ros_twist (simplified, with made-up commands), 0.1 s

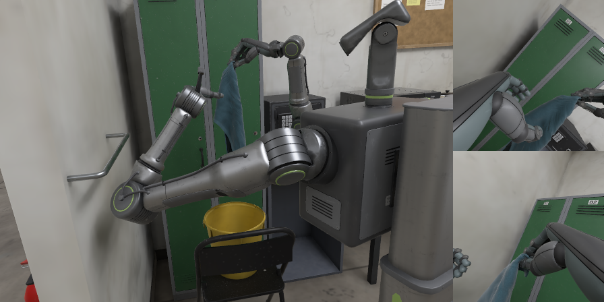R 678 67 1381, 53 56 -64, 60 28 75, 0, tips 21 47 149, 27 63 150, 8 60 151, -15 57 145, -32 60 130. L 605 211 1282, 43 -89 -15, -90 -41 -12, 76, tips 18 -9 148, 25 -102 149, 5 -103 149, -15 -103 145, -33 -106 130. Camera -438 673 1400, 86 -42 -29, -46 -89 -6

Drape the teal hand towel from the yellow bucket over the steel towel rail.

right_twist: {linear: {x: 0.000, y: 0.000, z: 0.000}, angular: {x: 0.00, y: 0.00, z: 0.00}}
right_gripper: {position: 0.000}
right_thumb: {thumb_x: 0.000, thumb_y: 0.000, thumb_z: 0.000}
right_index: {index_x: 0.000, index_y: 0.000, index_z: 0.000}
right_middle: {middle_x: 0.000, middle_y: 0.000, middle_z: 0.000}
right_ring: {ring_x: 0.000, ring_y: 0.000, ring_z: 0.000}
right_little: {little_x: 0.000, little_y: 0.000, little_z: 0.000}
left_twist: {linear: {x: 0.000, y: 0.000, z: 0.000}, angular: {x: 0.00, y: 0.00, z: 0.00}}
left_gripper: {position: 0.076}
left_thumb: {thumb_x: 0.000, thumb_y: 0.000, thumb_z: 0.000}
left_index: {index_x: 0.000, index_y: 0.000, index_z: 0.000}
left_middle: {middle_x: 0.000, middle_y: 0.000, middle_z: 0.000}
left_ring: {ring_x: 0.000, ring_y: 0.000, ring_z: 0.000}
left_little: {little_x: 0.000, little_y: 0.000, little_z: 0.000}
